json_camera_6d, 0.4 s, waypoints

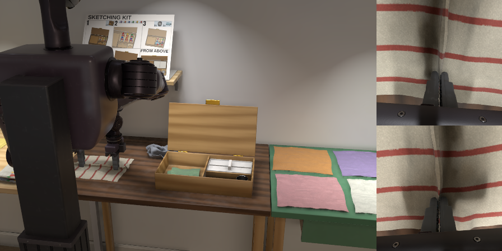R -314 180 1755, 1 93 36, 17 -36 92, 2. L -471 170 1784, 1 93 37, -18 36 -92, 2. Base. Camera 814, -1 -93 -36
{"right": {"position": [-0.314, 0.180, 1.755], "rotation": [-0.985, -0.056, 0.163, 0.172, -0.360, 0.917], "gripper": 0.002}, "left": {"position": [-0.471, 0.170, 1.784], "rotation": [0.984, 0.053, -0.169, -0.176, 0.363, -0.915], "gripper": 0.002}, "base": [0.000, 0.000, 0.000]}

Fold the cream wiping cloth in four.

{"right": {"position": [-0.313, 0.180, 1.755], "rotation": [-0.984, -0.056, 0.169, 0.178, -0.363, 0.915], "gripper": 0.004}, "left": {"position": [-0.472, 0.169, 1.784], "rotation": [0.984, 0.057, -0.170, -0.179, 0.358, -0.916], "gripper": 0.003}, "base": [0.000, -0.001, 0.000]}
